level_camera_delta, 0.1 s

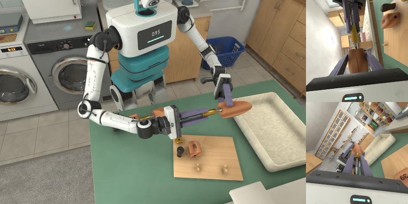R 219 651 530, 96 -1 29, 15 87 -47, 23. L 320 650 555, -9 0 -100, 0 100 0, 70. Base. Camera 1687, 0 74 68, 100 0 0

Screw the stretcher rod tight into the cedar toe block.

R499499501555500517477 L500499500500500500490 B500500500
